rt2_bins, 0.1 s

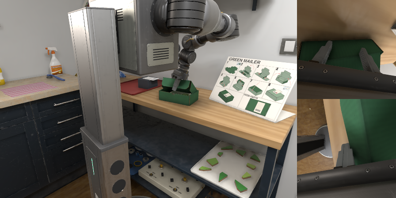R 421 131 99, -22 26 -94, 95 27 -15, 0. L 565 199 56, -14 -42 -90, 26 -89 37, 69. Base. Camera -388 -677 429, 57 75 -33, 79 -61 -3

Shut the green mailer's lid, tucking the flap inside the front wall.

0 130 129 127 129 124 127 255 128 128 128 128 128 128 95 128 128 128
